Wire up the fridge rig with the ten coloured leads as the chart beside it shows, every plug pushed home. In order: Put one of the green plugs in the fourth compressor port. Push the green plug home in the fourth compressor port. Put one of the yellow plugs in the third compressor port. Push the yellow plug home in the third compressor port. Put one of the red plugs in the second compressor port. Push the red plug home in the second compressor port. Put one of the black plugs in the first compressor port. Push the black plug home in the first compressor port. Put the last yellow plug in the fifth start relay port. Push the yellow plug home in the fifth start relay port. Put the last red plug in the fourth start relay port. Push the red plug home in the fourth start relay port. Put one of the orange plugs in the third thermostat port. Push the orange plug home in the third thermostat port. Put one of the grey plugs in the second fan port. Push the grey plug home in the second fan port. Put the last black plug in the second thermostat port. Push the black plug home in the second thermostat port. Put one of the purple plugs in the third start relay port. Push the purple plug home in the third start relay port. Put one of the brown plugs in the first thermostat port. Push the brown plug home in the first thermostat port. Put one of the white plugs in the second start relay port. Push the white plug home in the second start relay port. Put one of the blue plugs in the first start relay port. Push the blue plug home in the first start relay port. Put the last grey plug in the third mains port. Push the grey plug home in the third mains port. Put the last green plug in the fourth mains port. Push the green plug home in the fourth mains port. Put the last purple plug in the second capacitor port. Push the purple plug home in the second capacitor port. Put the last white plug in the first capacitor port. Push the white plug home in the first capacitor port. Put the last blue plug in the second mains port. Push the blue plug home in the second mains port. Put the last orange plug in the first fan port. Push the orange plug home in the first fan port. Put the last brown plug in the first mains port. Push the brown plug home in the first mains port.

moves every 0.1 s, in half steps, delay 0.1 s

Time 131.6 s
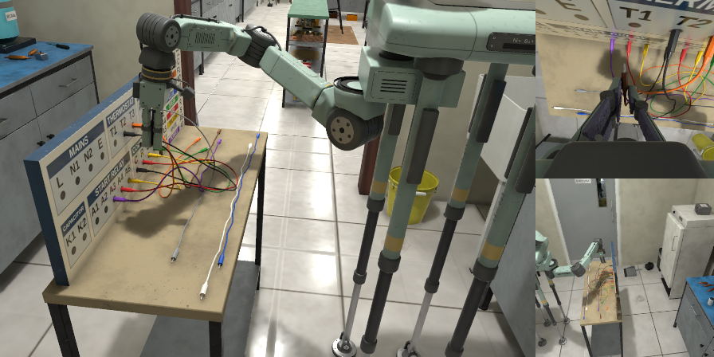C528 R437598487487599500502501600010e495558559

R462504502500506502500
R474500502
R482500502
R486500501
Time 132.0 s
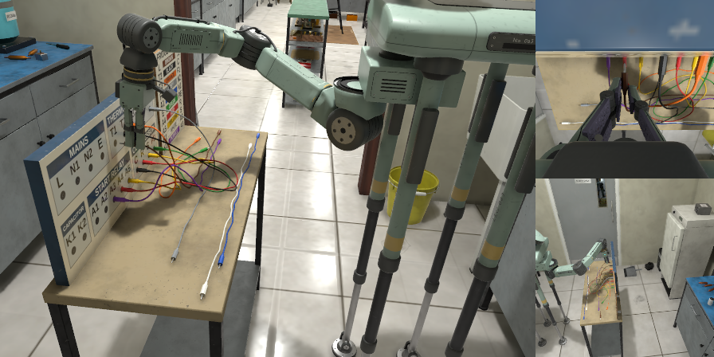C528 R428599488487599501511500599010e492558555

R490502500
R490500500
R490500500
hold
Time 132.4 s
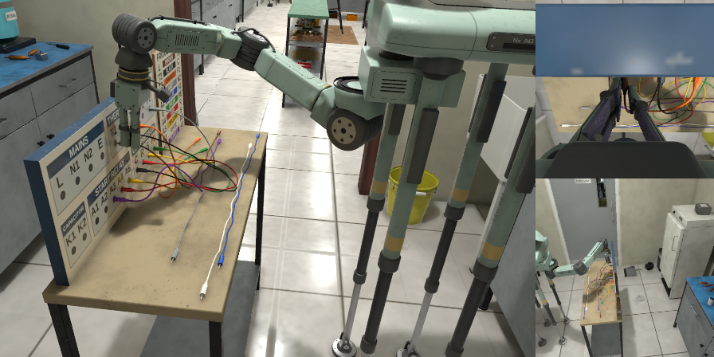C528 R425599488487599501511500599010e491559554

hold
hold
R490500500
R484500501
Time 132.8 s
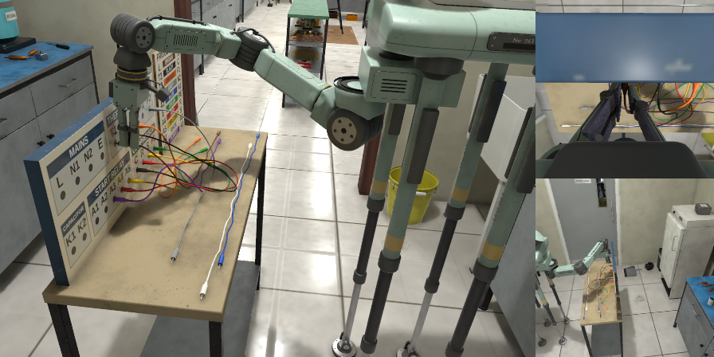C528 R425599488487599501511500599010e491559554

R482500502501500504500
R482500502
R488500503
R496500501500500502510
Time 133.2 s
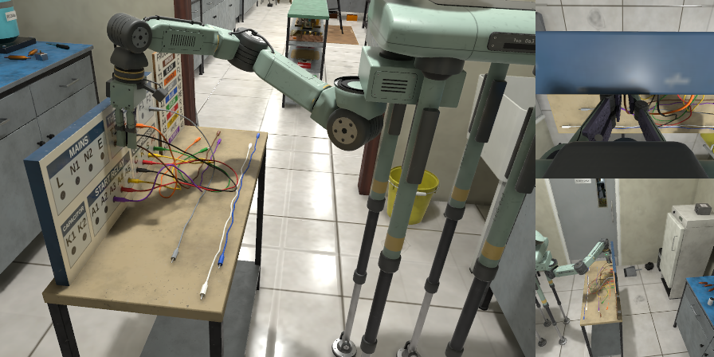C528 R423599488487599502510500599010e490559552

R498500500500500500508
hold
hold
R506500499
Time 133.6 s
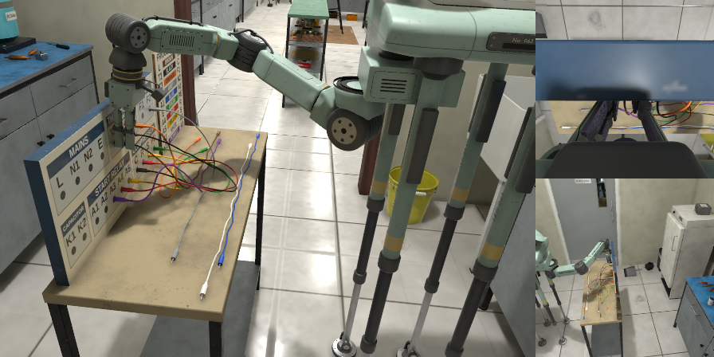C528 R423600488487599502510500599018e490559552

R525506501e514494517
R543512501500500502500
R534508505
R511502506
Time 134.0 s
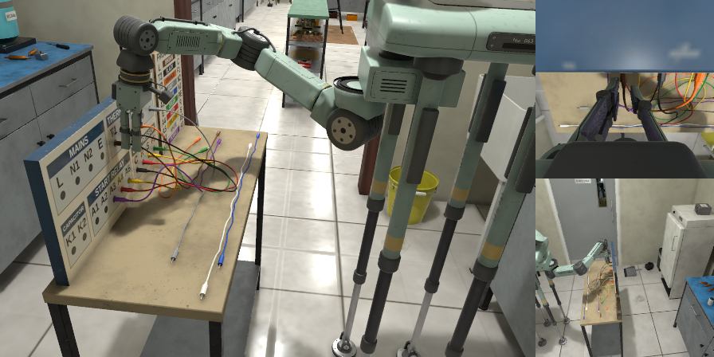C528 R428601488486599502510500599018e492559556

R491502506
R480502504498500502500
R473502506500500508500
R465500508501500514500
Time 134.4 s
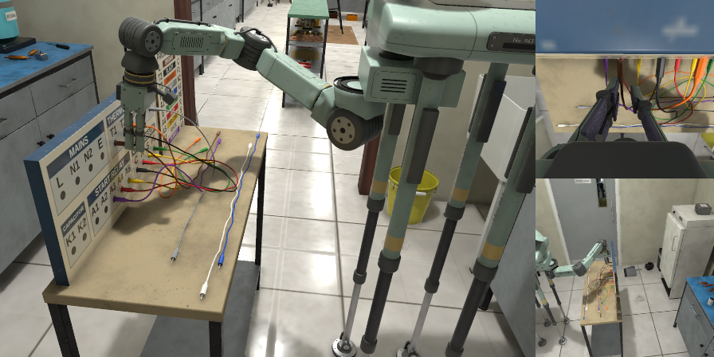C528 R428601489486599501510500599018e493559557

R465500510
hold
R467500509500506508500
hold
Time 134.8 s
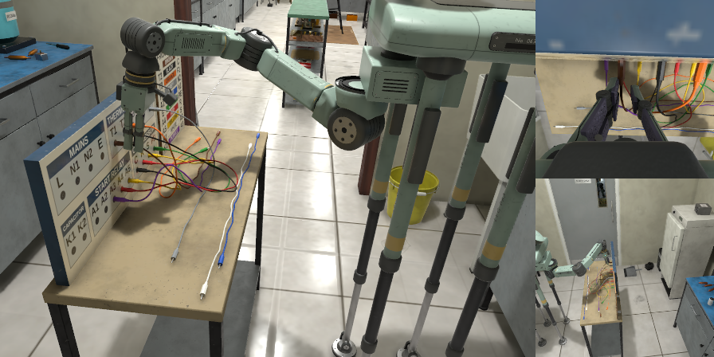C528 R427601489483599502508500600019e493560557

hold
R486500501
R503496493e512486508
R515482493e516478507
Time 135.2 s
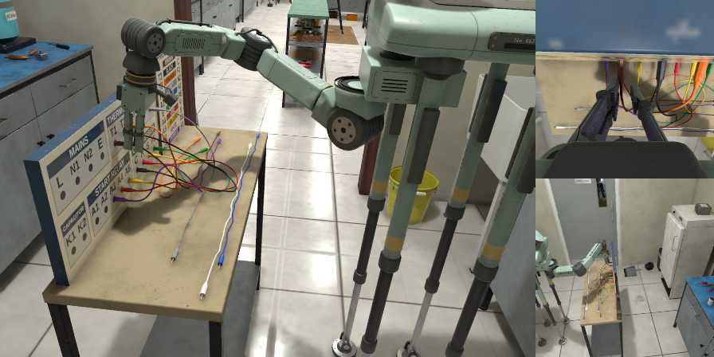C528 R427601489482598502509500600018e493560557

R529462492501500506500
R547450480500492502500
R557450461500484500500
R563466431502468500500e495480477
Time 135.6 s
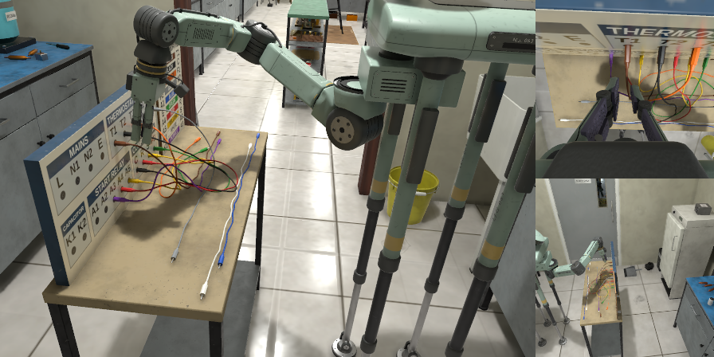C528 R435593485479598501506500600018e495555558

R565486404502454498500e479490462
R562500392502446498500e469500450
R560506391502442498500e463506443
R560506391502442498500e461508435
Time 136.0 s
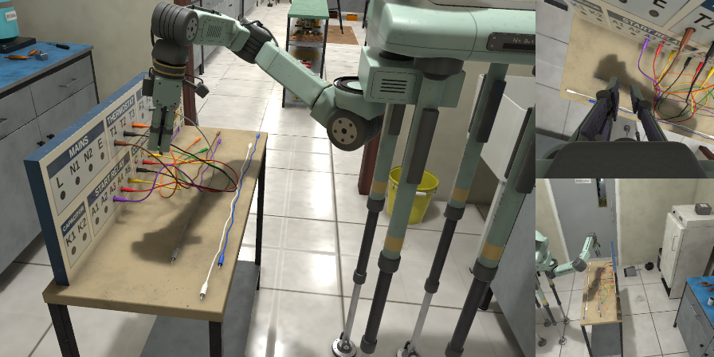C528 R448590464481598496471498596018e492553550

R560506391501442496500e462510428
R557524395501442496500e462518428
R556544398502440498500e462528430
R550564409500442498500e466540436
